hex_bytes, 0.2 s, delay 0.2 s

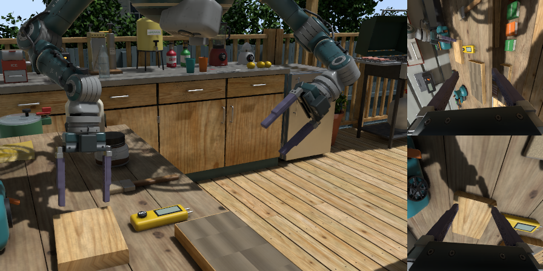R -247 370 755, 1 96 -26, 86 13 49, 80. L 165 263 854, -72 61 -33, 54 79 29, 80. Camera 431, 0 29 96, 100 -1 0

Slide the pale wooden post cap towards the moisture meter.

8057ED81B7D17F564D000800800800800800800000
